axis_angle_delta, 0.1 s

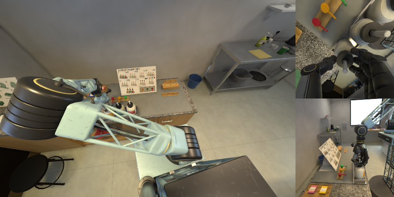R 551 426 175, 0 0 -100, -86 -52 0, 47, tips 0 -35 176, 30 25 177, 0 35 179, -30 25 177. Base. Camera 11 185 940, 56 -15 -81, -26 -97 0

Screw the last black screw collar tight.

position: -0.1 0.0 -0.1; rotation: 0.00 0.00 1.00 7.3; gripper: 4.8; thumb: 0.0 0.0 0.0; index: 0.0 0.1 0.0; middle: 0.0 0.1 0.0; ring: 0.0 0.1 0.0
base: 0.0 0.0 0.0
